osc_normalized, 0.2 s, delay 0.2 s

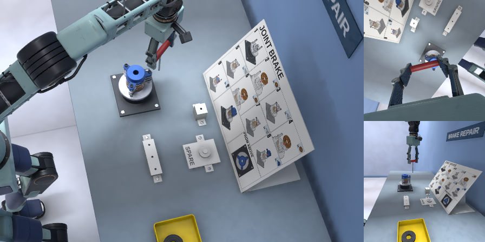R 551 154 1073, 1 1 -100, -73 -68 -1, 78. Base. Camera 278 -641 2384, 19 39 -90, 96 -25 9

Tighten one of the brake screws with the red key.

[-0.021, 0.017, -0.076, 0.003, 0.005, 0.338, 0.02, 0.000, 0.000, 0.000]
